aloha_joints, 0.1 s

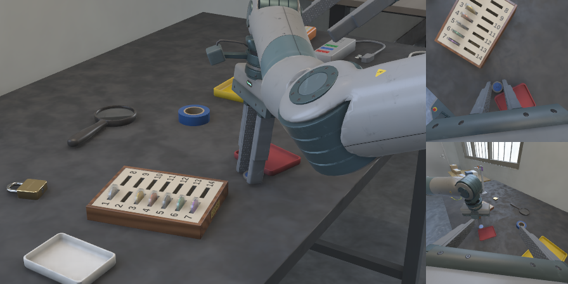R joints 17 44 3 121 -105 72 -9, 609 -292 212, 61 61 -50, 66 -75 -11, 128. L joints 64 -6 -70 64 -131 99 108, 659 -99 14, 10 10 -99, 72 -70 0, 31. Torso joints 713. Camera 295 841 552, 38 -82 -43, -91 -41 -1
[1.113, -0.102, -1.230, 1.118, -2.290, 1.728, 1.888, 0.24, 0.297, 0.765, 0.055, 2.117, -1.831, 1.260, -0.154, 1.00, 0.713]

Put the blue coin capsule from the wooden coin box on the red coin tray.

[1.119, -0.101, -1.226, 1.125, -2.286, 1.737, 1.890, 0.14, 0.297, 0.765, 0.055, 2.117, -1.831, 1.260, -0.154, 1.00, 0.713]
